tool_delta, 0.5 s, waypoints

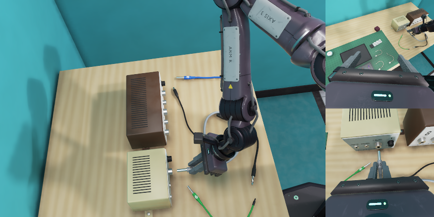R -19 929 413, -61 79 -3, -6 -1 100, 14. L 195 641 -66, -64 67 36, 49 0 87, 110. Camera 1787, -10 82 56, 99 12 0

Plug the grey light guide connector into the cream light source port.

R507500507500500500486 L500500500500500500500
